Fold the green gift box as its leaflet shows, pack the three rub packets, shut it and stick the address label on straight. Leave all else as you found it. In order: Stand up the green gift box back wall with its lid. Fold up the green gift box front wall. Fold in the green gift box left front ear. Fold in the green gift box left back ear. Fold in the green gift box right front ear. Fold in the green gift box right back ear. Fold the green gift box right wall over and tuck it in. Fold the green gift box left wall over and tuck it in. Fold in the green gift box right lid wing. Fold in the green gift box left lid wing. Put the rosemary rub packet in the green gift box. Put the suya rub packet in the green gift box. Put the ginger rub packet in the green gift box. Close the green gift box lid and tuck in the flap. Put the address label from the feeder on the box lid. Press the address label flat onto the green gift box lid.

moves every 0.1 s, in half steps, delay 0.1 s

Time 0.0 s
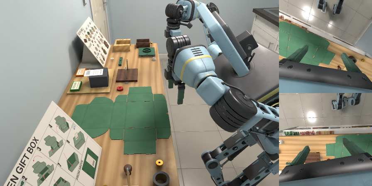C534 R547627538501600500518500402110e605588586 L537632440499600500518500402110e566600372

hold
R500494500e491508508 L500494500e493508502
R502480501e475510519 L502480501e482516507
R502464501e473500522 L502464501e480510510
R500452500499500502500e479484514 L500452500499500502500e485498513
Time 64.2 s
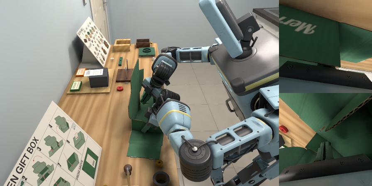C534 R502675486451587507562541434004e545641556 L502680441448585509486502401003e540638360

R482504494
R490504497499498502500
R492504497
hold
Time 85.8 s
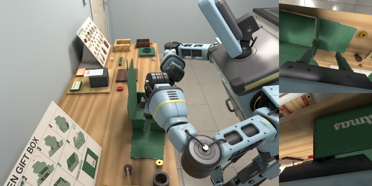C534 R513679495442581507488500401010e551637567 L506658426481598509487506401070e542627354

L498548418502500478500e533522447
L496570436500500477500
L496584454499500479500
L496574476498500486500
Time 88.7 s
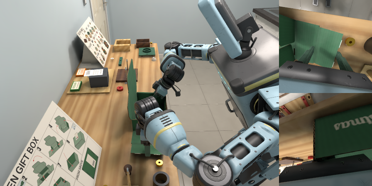C534 R513680495442581507488500401010e551637568 L506676411500600507490507401073e548636344

L499516489
L498520486e512502484
L497520488
L499520492
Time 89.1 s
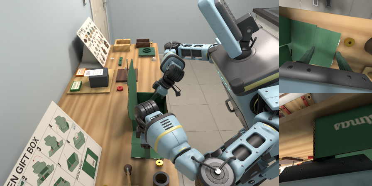C534 R513680495442581507488500401010e551637567 L506679409501600509490509401070e550637342

L500518500
L501510516
L501504528501500498500
L500496526511500499500
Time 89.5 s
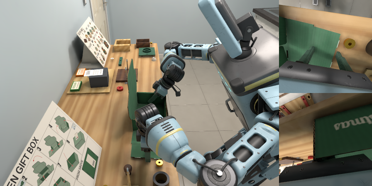C534 R513680495442581507488500401010e551637567 L507682409500600508490508401071e551638342

L499484517522500497500
L501472516530502498500
L501466518531502496500
L501468521531502496500
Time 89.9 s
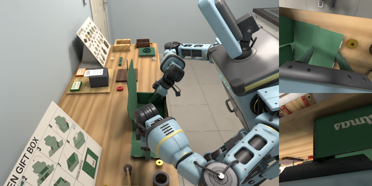C534 R513680495442581507488500401010e551637568 L506678411502598520491520402073e552639340

L500470523528500496500
L502474527524500498500
L501474534518500499500
L503464545508500499500
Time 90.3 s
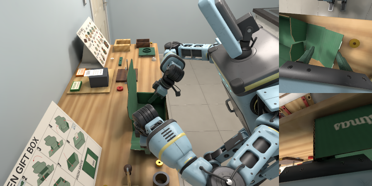C534 R513680495442581507488500401010e551637567 L507671413503593536491537407071e555639337

L505450559498500499500
L505444565490502500500
L502442562484500501500e453452560
L503444565483500502500e455446564
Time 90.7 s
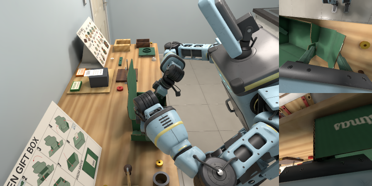C534 R513680495442581508488500401010e551637567 L508661424504593536491536407071e548635344

L503450571486500502500
L504462576486500502500
L504466566489500501500
L499462507494500501500
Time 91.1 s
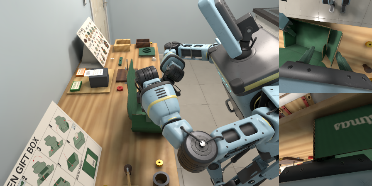C534 R513680495442581508487500401010e551637567 L509651439503597524491524403071e539625360

L491458440
L488470402497500500500e529474434
L487488396492500501460e536470427
L485506402493502499460e535486436
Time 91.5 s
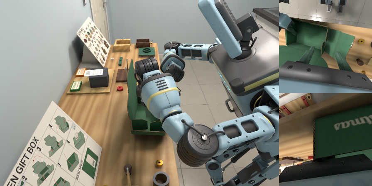C534 R513680495442581508488500401010e551637567 L509643431502598521491521403070e541619356

L483518408496502499460
L480526411496500499468
L481534417
L486556436497500500500
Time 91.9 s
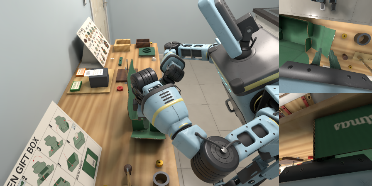C534 R513680495442581507488500401010e551637567 L505646410502599516490516402018e548619343

L492576455
L496588476
L499586492e513532487
L498556499
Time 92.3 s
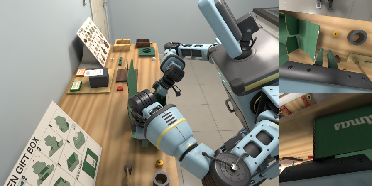C534 R513680495442581507488500401010e551637567 L504661399501599515490515402015e554627336

L497518500
hold
hold
hold
hold
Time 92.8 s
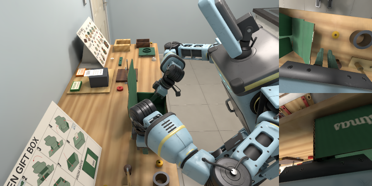C534 R513680495442581507488500401010e551637567 L504667399501599515490515402015e554629335

L502500501
hold
hold
hold
L504514528498498499500
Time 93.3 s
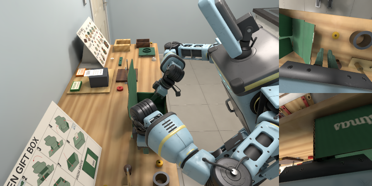C534 R513680495442581507488500401010e551637567 L504667399501599515490515402015e555629335

L508520555498496499504
L507492559
L504458551500500500509
L502442547
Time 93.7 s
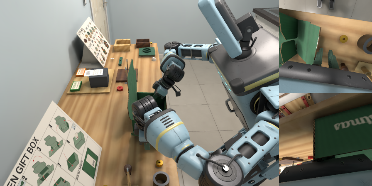C534 R513680495442581507488500401010e551637567 L506668408502599514492515401019e551630340

L502444550500500500518
L502450557e474468540
L502460562500500500520
L503476568
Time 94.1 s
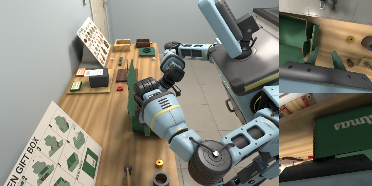C534 R513680495442581507488500401010e551637567 L507656419501599514491515401045e545624348

L502490572500500503513
L503510565501498511500
L503528555505498519506
L500544543508498526500
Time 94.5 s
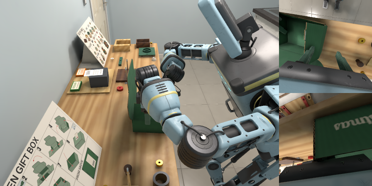C534 R513680495442581507488500401010e551637567 L508653434497599514491514401071e540621359

L499550534508498532497
L499554524503498532500
L496556515497498533485e502518497
L494550511491496531500
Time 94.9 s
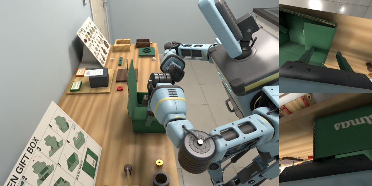C534 R513680495442581507488500401010e551637567 L508663442475595518490516402074e540627358

L494544505485494526482
L496548499483496522500
L495546491485496519493
L495534486490498510500
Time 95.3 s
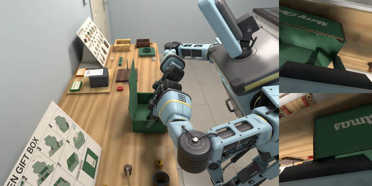C534 R513680495443582507488500401010e551637567 L507673444454588509490506401042e539629361

L495516486496500502470
L497502488
L497496488
hold
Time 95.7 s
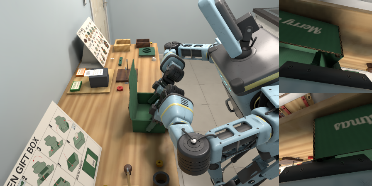C534 R513680495442581507488500401010e551637567 L507677441450586506491502400022e539631361

hold
L498508503
L498516503
L498526503
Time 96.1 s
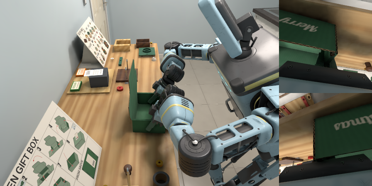C534 R513680495442581507488500401010e551637567 L507676440450586506491501400010e540631360

L499532502
L499524504
L499520504
Le499500502
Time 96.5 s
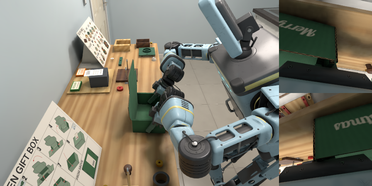C534 R512680495442581507488500401010e551637567 L507679440450586505491501400010e540633360

hold
hold
R497516500502500501530 L498520503500498503500
R500508500501496493500 L498526503501498506500
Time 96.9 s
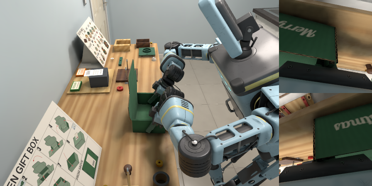C534 R512680495442581507488500401010e551637567 L507679440450586505491501400010e540632360

R497498500499494489500 L498530503499500507500
R496482499498496486500 L498534503500500510500
R500448500499498484500 L496538505501500516500
R505416504499500482524e491448498 L498540503502500517500
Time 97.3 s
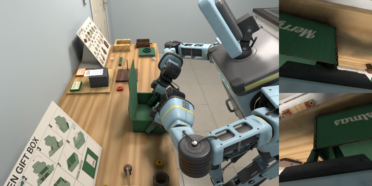C534 R513678495452587505491501400040e551636568 L507679440447585505491501400010e540632360

R504410524497500478500e505444514
R502422547498500473500e518454526 L499542502499498512500
R499446573496500472500
R494468589496500472500 L499540502500498513500
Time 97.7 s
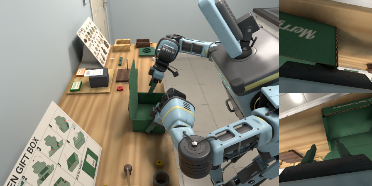C534 R514660500467594504491501400064e552625570 L506679440446584506490501400010e540633360

R481482597499500472500
R464486589499500472500
R439492562498500473500e490486490
R416500536500502474500e465472463
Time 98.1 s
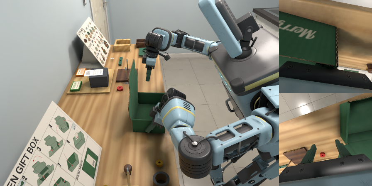C534 R511654519488599501492500400064e559623578 L506679440446584507490501400010e540633359

R409504523500502477500e452474448
R413504518500500480500e451470439
R437504512500500487500e466474453
hold
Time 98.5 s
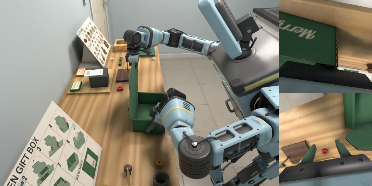C534 R493655526507600499491500400064e550617568 L506679440446584507490501400010e540633359

hold
R497502500502500501500
hold
R502502478 L499538502
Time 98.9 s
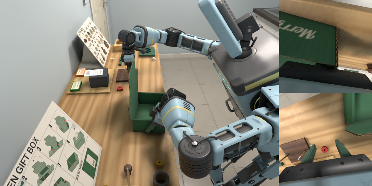C534 R490654526509600499491500400064e549615565 L506679440446584507490502400010e540633359

R510502447502502501500 L499532502
R530502445502504501500
R554502466 L497530500
R563502483500500510500
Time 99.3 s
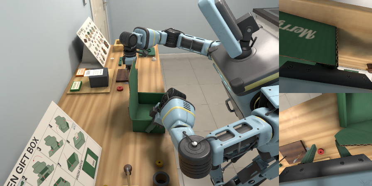C534 R493654518508600500490501401064e548616564 L506679440445584507490502400010e540633360

R562500485501500521500
R551498476502500530500
R537496468501498534500e525494527
R524496463503498535500e513490513
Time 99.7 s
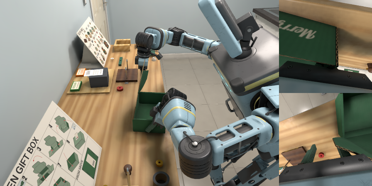C534 R507654514493600502489502401063e554617573 L506679441444583507489502401010e540633359

R516496459503498535500e503494502 L497534498
R505496451502498537500e492498491
R494496442503498538500e478494476
R478498440504500528500
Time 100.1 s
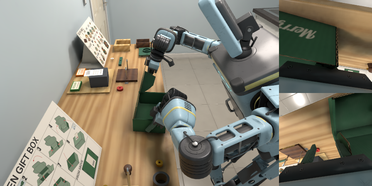C534 R511653506465594505489501401063e555615574 L507678441444583508489502401010e540632359

R457498441502500517500
R437500457501498508500
R427502476
R445502493
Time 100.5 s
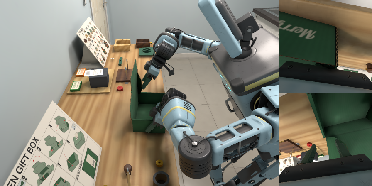C534 R503652494451587506489501401063e548615564 L506679440445583506491501400010e540633359

R476502499
hold
R496502502
R496502502
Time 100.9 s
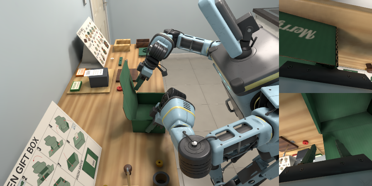C534 R496652493451587506490501401064e546615562 L506679440445584506491501400010e540633360

hold
R527502498500502497500
R569500495499502492500e509488512
R593502491499500489500e509488512
R598508488498500483506e503492502
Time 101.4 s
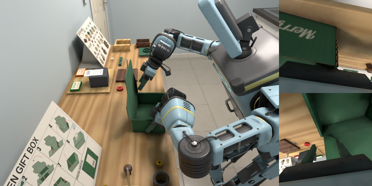C534 R503652493453588506489501401064e547614563 L506679440445583506491501400010e540633360

R568516471497500475500
R525520451497500468500
R499528439497500462500
R491532437495500461500
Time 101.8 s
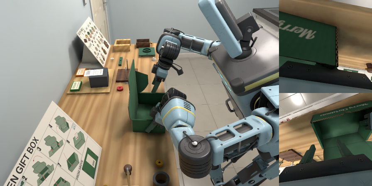C534 R518655486469595504489501401070e545614559 L506679440445583506491501400010e540633359

R480554454496500469500
R464578477498500483500
R454594494
R450596502e498544493
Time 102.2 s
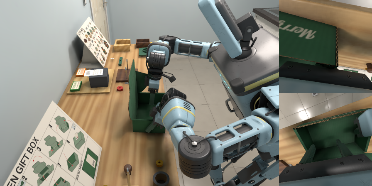C534 R514666476491600502489501401070e539621548 L506679440445583506491501400010e540633360

R465580503500500500500e499534494
R485556503e501524498
R496546505
R495538506
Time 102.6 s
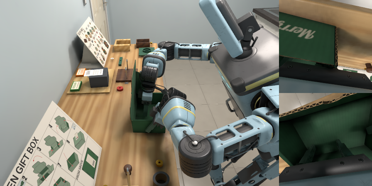C534 R507682476491600501490501401070e538629547 L506679440445583505493501400010e540633360

R493526502
hold
hold
hold
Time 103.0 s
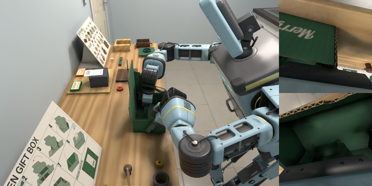C534 R508684476492600502489501401070e539630547 L506679440445583505493501400010e540633360

R493530502 L500512500498500499531
R493532502 L506486499498498486500
R493534502 L503444500499498484500
L500412497499498484535e495444504
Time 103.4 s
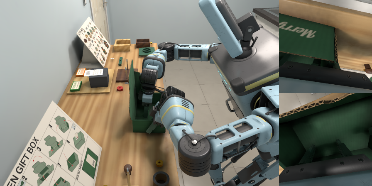C534 R508684476492600502489501401070e539630547 L508678440451587504494501400029e539632361

L498410480499500479500e502440491
L493422459498502476500
L486446433500500474500
L481470414498500473500
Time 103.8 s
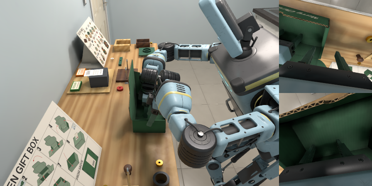C534 R508684476492600502489501401070e539630547 L508659436465594503494501400064e540621359

L469480410498500470500
L456486420498500470500
L433494446499500472500
L415500472498500473500
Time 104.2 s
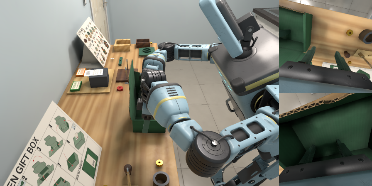C534 R508684476492600502489501401070e539630547 L503653417486599501494501400064e544619350

L413504488497500478500
L418506495498500480500e472484572
L437506512498500486500
L467506545498500493500
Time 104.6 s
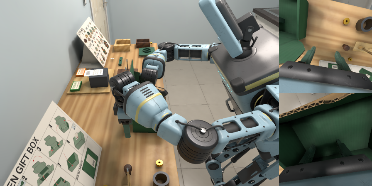C534 R508684476492600502489501401070e539630547 L486652413504600501494501400064e539617362

L502506560e491492538
L532502540e502488494
L552502515499500507500e514488455
L558502507501500518500
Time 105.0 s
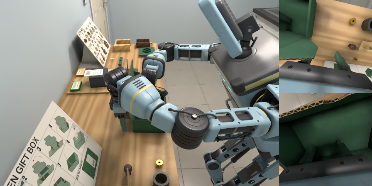C534 R508684476492600502489501401070e538630547 L486653422507600500494500400064e536615370

L554500512504500528500
L545502520503500532500
L531496529503500535500
L522498537503502538500
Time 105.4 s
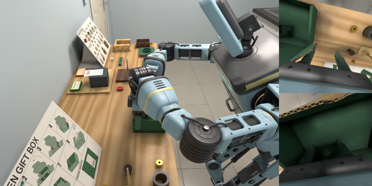C534 R508684476492600502489501401070e539629547 L498652424487599501495500400064e541614357

L513498543503502538500
L502498552502500537500
L489500560501500531500e486488535
L471500566501502518500
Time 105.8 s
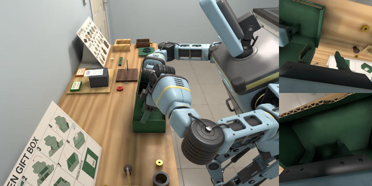C534 R508684476492600502489501401070e539630547 L502651433459591503495501400064e541613357

L450502558501502508500
L432502539
L437504519e488516531
L464504507
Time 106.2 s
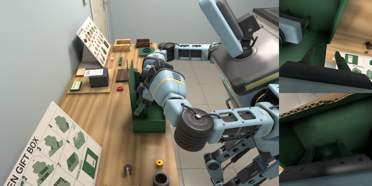C534 R507684476492600502489501401070e539630547 L494651445451587503494501400064e537613368

hold
hold
hold
hold
